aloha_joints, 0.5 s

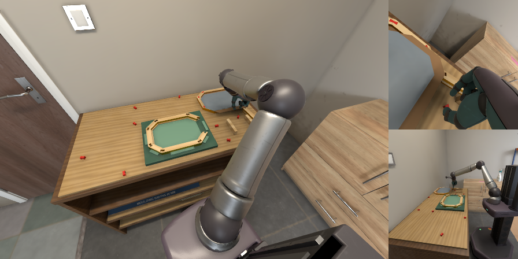R joints 64 41 42 78 -67 69 94, 469 -436 75, 0 0 -100, -17 -98 0, 13, tips 16 27 123, 16 66 124, 6 43 73, -10 41 65, -22 39 59. Torso joints 537. Base. Camera 11 113 602, 59 -34 -73, -49 -87 0
[1.121, 0.718, 0.739, 1.364, -1.171, 1.203, 1.637, 0.14, 0.016, 0.027, 0.123, 0.016, 0.066, 0.124, 0.006, 0.043, 0.073, -0.010, 0.041, 0.065, -0.022, 0.039, 0.059, 0.537, 0.000, 0.000, 0.000]

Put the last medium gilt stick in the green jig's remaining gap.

[1.299, 0.674, 0.755, 1.428, -1.165, 1.072, 1.490, 0.21, 0.015, 0.022, 0.124, 0.015, 0.071, 0.125, 0.006, 0.043, 0.074, -0.010, 0.040, 0.066, -0.021, 0.039, 0.060, 0.537, 0.000, 0.000, 0.000]
